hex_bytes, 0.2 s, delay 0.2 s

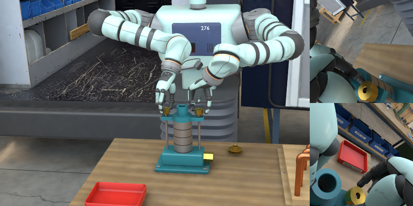R 15 478 1348, 1 100 -1, -59 0 -81, 21, tips 13 16 105, 13 63 106, 5 37 62. L 117 478 1328, -1 100 1, 80 1 -60, 21, tips 12 -16 104, 13 -62 105, 6 -36 61. Base. Camera 673, -1 32 95, 100 4 0

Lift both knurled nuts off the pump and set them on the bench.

7FC7FF7FC800800800BA68008008008008008008008008008027F47F9800800800BB7800800800800800800800800800800800800
